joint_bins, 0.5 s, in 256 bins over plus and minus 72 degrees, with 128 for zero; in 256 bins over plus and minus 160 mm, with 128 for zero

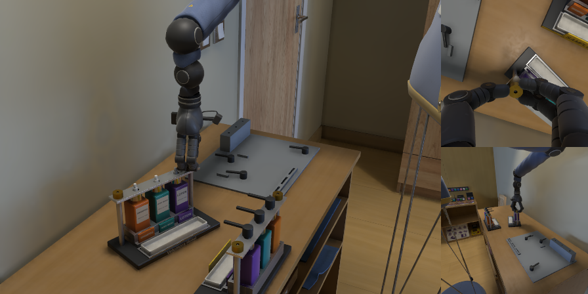R joints 86 39 -106 103 -72 -8 74, 719 -207 166, 0 1 -100, 19 98 1, 14, tips 0 -19 158, 15 17 160, -15 18 160. Torso joints 880. Base. Camera 705 1090 841, -5 -90 -43, -100 5 1

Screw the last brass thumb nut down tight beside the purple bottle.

128 128 128 128 128 128 123 31 128 121 130 128 134 130 128 133 129 128 128 128 128
